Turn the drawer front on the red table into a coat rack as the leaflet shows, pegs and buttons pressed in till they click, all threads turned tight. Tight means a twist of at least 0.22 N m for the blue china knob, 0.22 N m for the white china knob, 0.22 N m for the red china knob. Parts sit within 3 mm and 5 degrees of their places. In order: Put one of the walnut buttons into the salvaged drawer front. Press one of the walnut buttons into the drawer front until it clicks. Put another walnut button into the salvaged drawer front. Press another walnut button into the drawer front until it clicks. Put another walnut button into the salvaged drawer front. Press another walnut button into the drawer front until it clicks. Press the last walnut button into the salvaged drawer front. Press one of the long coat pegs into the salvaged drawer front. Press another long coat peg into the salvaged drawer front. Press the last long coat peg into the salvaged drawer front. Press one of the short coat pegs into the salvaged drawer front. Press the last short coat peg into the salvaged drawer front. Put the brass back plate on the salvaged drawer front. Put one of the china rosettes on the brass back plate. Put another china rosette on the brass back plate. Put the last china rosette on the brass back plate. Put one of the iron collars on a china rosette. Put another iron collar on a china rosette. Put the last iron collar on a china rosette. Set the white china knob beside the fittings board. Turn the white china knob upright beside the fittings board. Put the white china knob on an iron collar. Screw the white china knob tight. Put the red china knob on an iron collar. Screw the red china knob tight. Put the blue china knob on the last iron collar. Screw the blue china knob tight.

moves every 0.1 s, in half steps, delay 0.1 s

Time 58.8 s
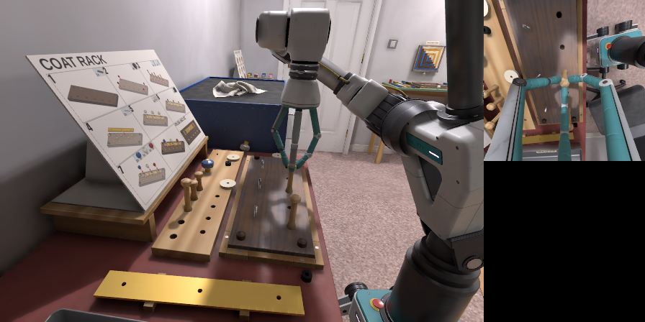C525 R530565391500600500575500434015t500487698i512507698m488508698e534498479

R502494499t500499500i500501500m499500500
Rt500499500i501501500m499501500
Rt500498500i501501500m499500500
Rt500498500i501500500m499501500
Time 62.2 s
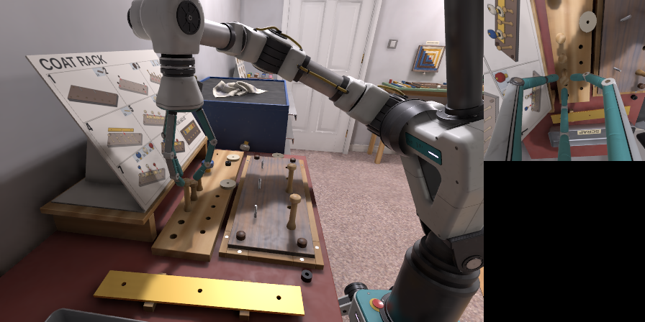C525 R471564368500600500575500434025t500481700i516509700m484509700e517503444

Rt500505500i495497500m505497500
Rt500505500i495497500m505497500
Rt500503499i495497498m505497498
R501500497t500509496i488493494m512493494
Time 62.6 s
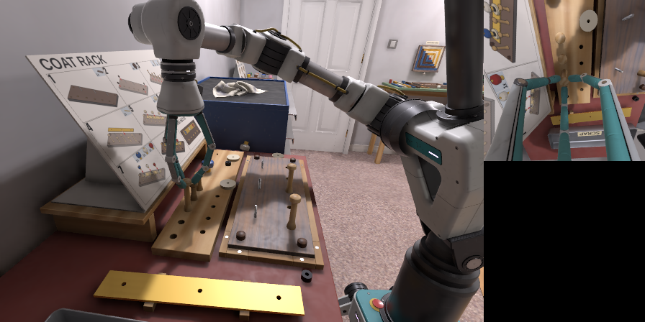C525 R471565368500600500575500434019t500484700i514508701m487508701e517503444

Rt500515494i480489491m520489491
R502496499t500519493i475486489m524486489
R503478498t500520492i473485488m526484488
R508460502t500520492i473484487m527484487
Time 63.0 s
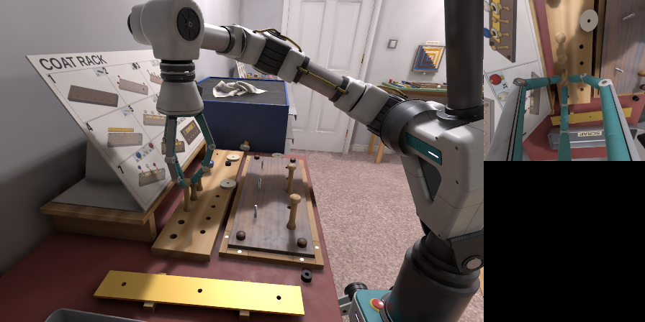C525 R471564368500600500575500434016t500486698i512507699m488507699e517503444

R534450526
R565456554
R592470583
R609486596
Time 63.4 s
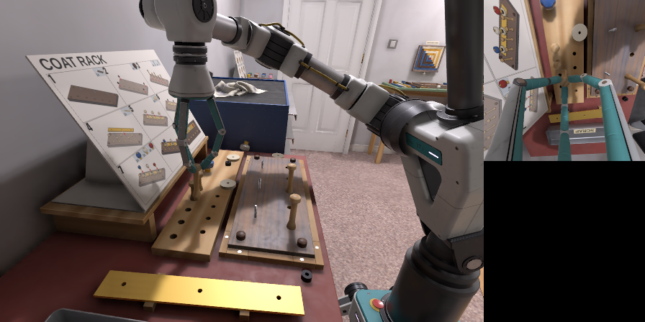C525 R480557376499600500575500434015t500486698i512508699m488508699e521499454

R616494600e554500624
R619498601e563502623
R618498599
R618498599
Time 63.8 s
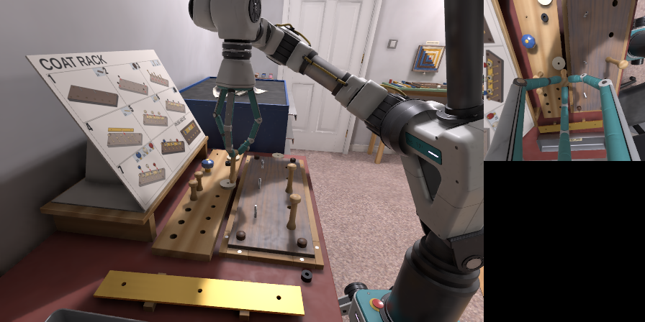C525 R497556392499600499575501434015t500486698i512508699m488508699e529499472

R616498600
R618498599
R618498599
R613498595
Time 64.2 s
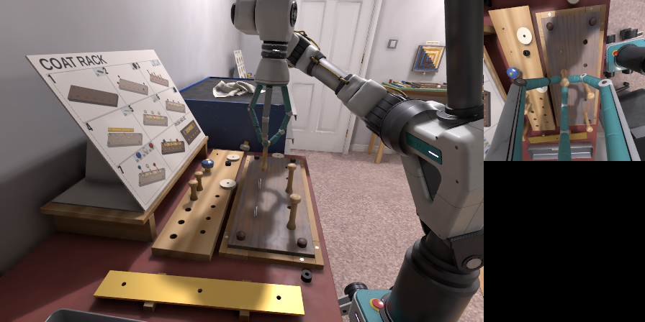C525 R520556413499600499575500434015t500486698i512508699m488508699e546503496

R594500579e580536575
R569502557
R539506530
R516510511
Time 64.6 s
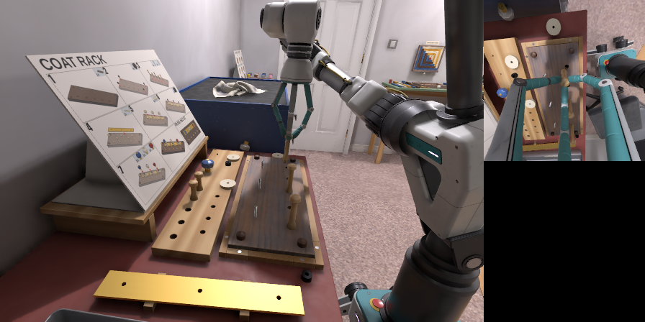C525 R534557425499600499575500434015t500486698i512508699m488508699e558508507

hold
Rt500519493i472484487m527483487
hold
hold
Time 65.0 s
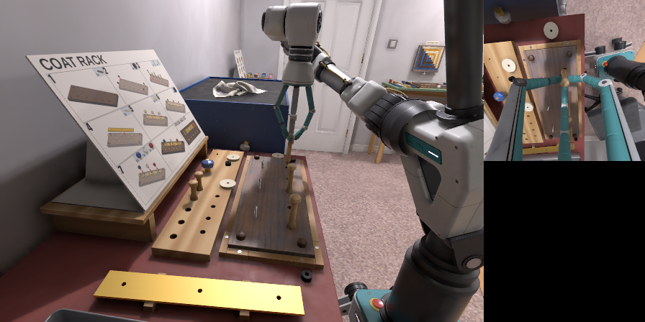C525 R534558425500600500575500434015t500486698i512508699m488508699e558509507

R504504495
R506510494
R507512496
R503512498
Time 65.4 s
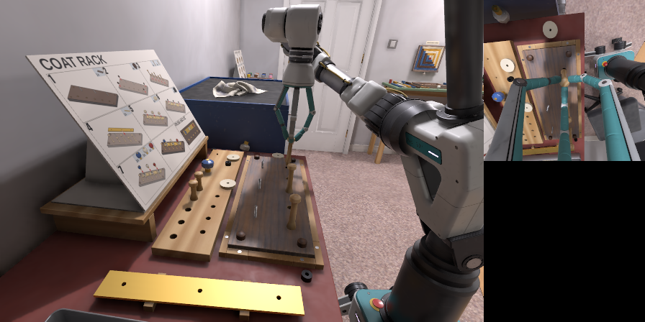C525 R534560425500600500575500434015t500486698i512508699m488508699e558510507

R502512499
R501510497
R502506496
hold
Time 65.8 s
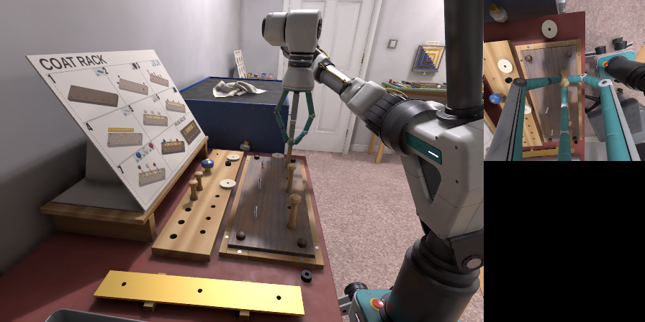C525 R534562425500600500575500434015t500486698i512508699m488508699e558510508

hold
hold
R500502500t500523491i467482483m532480483
R498504501t500524491i466481482m534480482
R497508499
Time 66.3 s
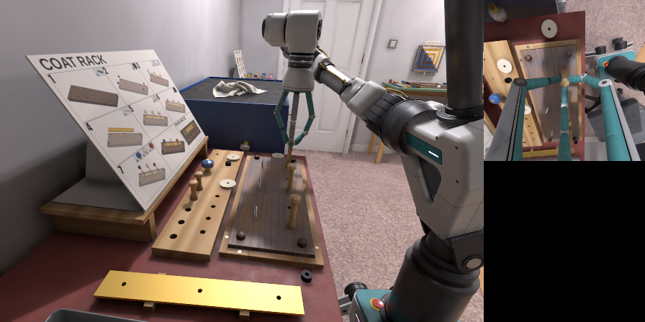C525 R534562425500600500575500434015t500487698i512508699m488507699e558511508

R499512498
R501516497
R502516499
R502518499
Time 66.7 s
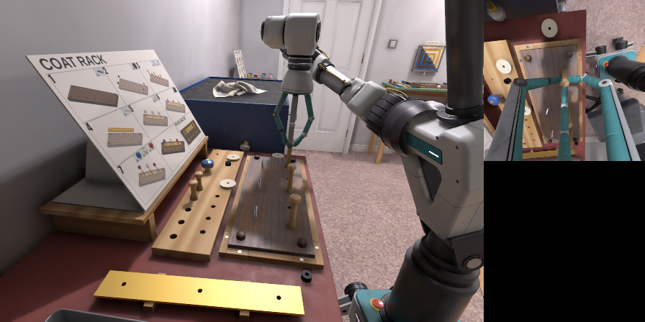C525 R534564425500600500575500434015t500487698i512508698m488507699e558511508

R500520500
R500520500
hold
Rt500525490i468480484m533481483
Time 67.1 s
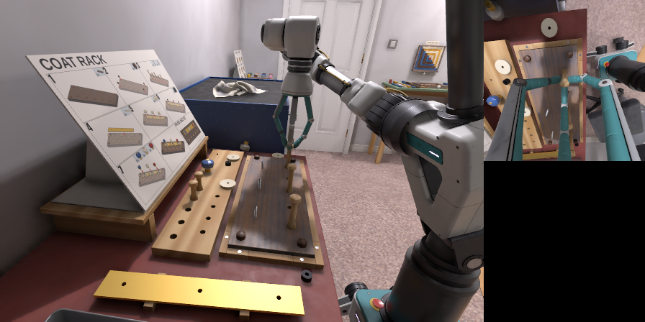C525 R534565425500600500575500433015t500486698i511508698m488507699e558512508

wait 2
R502504499
R502498499
R502494499
R502494499t500519493i475485489m526485489
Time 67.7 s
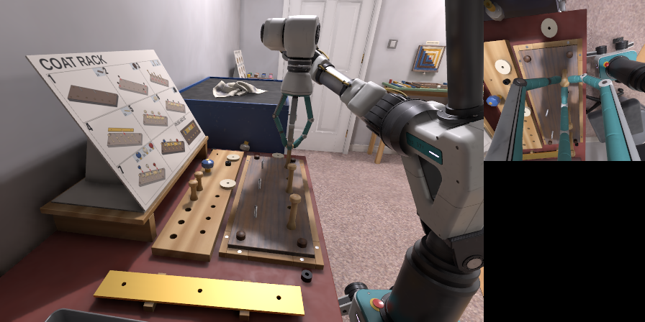C525 R534565425500600500575500434015t500487698i512508699m488507699e558512508

Rt500507498i491495497m509495497
Rt500499500i500500499m499500500
Rt500499500i501500500m499500500
Rt500498500i501500500m499500500
Rt500498500i501500500m499501500
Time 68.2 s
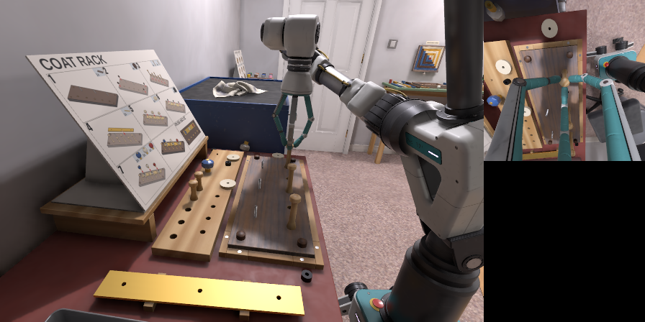C525 R534564425500600500575500434020t500484698i514509699m486509700e558512508

Rt500497499i502501499m497501499
Ri502501499
Rt500499500i502501500m498501500
Rt500498501i502501500m498501500
Ri502501501m498501501
Rt500498501
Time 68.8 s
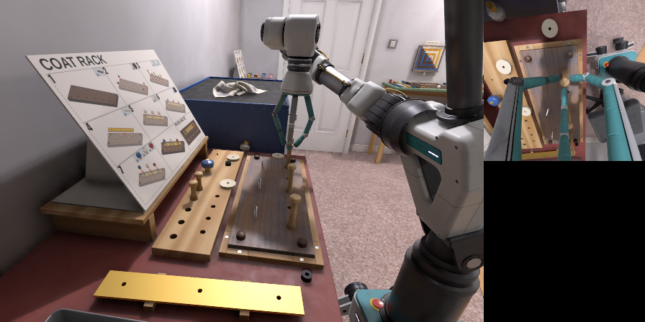C525 R534564425500600500575500434027t500480698i517510699m482510699e558512508

R502494496t500498501i502500501
R500474496
R490454492e499480491
R455460471500506500500
R418480449500514500500
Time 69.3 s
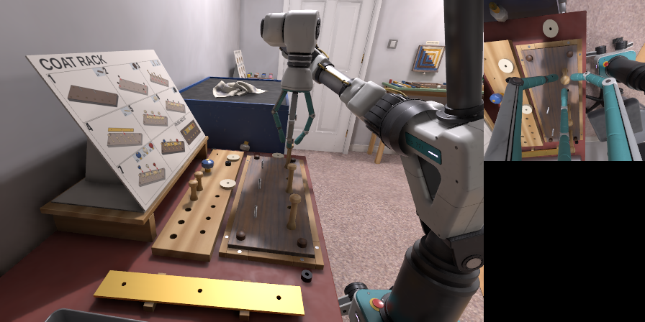C525 R533561425500600500575500434031t500478699i519511700m481511700e557510507

R387502433500526500500
R377510427500534500500e422478425
R376510425501538502500e428476422
R376512425501538502500
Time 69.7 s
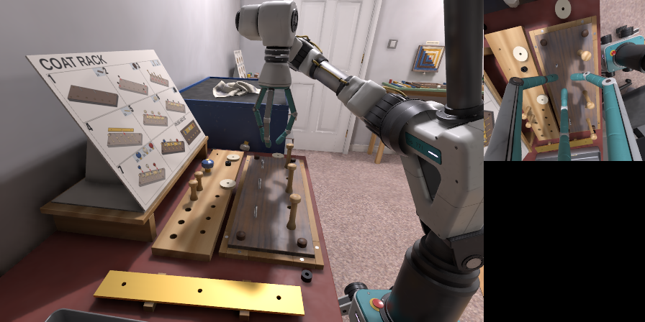C525 R516559415501600500565499424031t500478699i519511700m481511700e546505496

R373512425499540503500
R373512425499540503500
R374512426499540503500
R382512431499538503500
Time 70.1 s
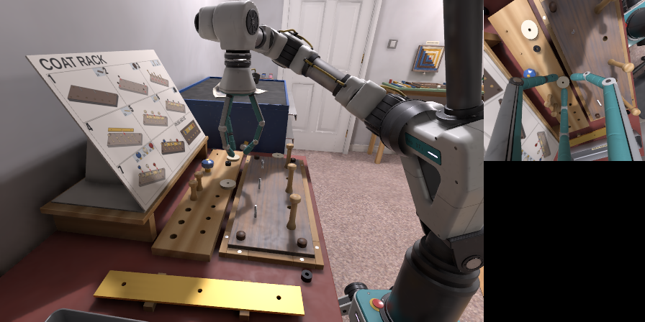C525 R490562400502600500543499410031t500478699i519511700m481511700e530501475

R405512443499532503500
R433510459500526504500
R465510477
R485510490
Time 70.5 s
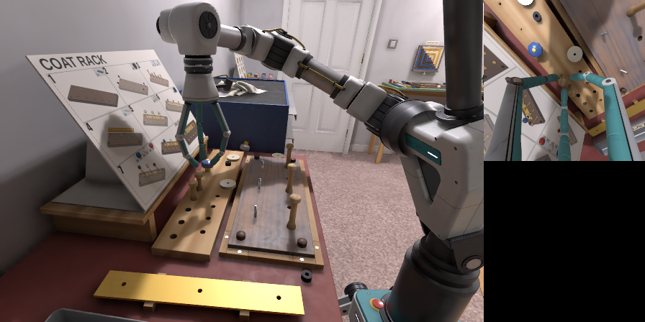C525 R474564390501600500525500403031t500478699i519511700m481511700e523502463

R499508498499502503500
hold
hold
hold
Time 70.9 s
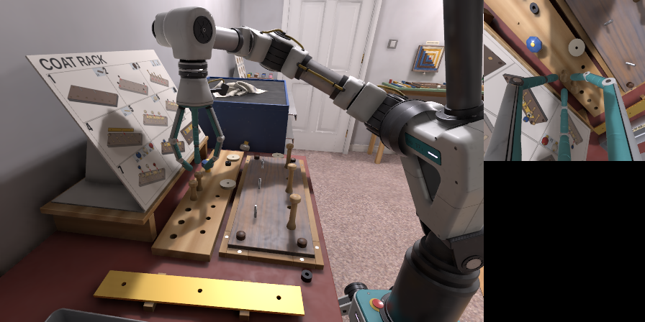C525 R473566390500600500523500403031t500478699i519511700m481511700e523503463

hold
R502506499
R503516498
R503524498
R502526496t500503500i497499500m503498500e497510502
